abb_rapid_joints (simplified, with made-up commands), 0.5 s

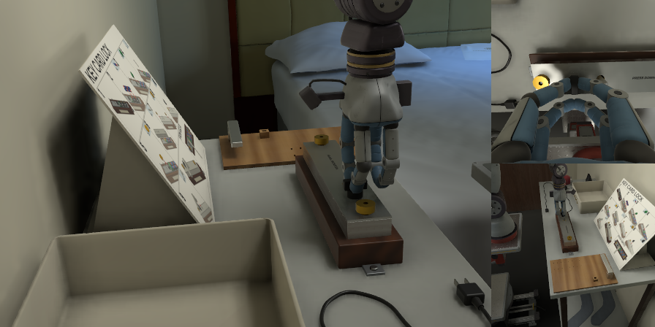R joints -12 9 138 -2 33 103, 642 68 886, 0 -2 -100, 1 -100 2, 5, tips 18 -8 145, 18 13 144, -18 6 143, -18 -3 143. Torso joints 341. Camera 855 799 1205, -6 -93 -36, -99 9 -5
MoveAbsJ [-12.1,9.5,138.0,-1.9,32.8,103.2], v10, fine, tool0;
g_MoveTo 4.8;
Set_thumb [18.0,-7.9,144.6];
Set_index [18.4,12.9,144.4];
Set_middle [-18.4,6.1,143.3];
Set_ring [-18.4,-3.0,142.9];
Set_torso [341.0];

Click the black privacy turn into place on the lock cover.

MoveAbsJ [-11.8,10.1,137.8,-1.5,32.9,102.7], v10, fine, tool0;
g_MoveTo 9.1;
Set_thumb [18.2,-10.5,144.5];
Set_index [18.4,15.0,144.9];
Set_middle [-18.4,8.2,143.3];
Set_ring [-18.4,-5.0,143.2];
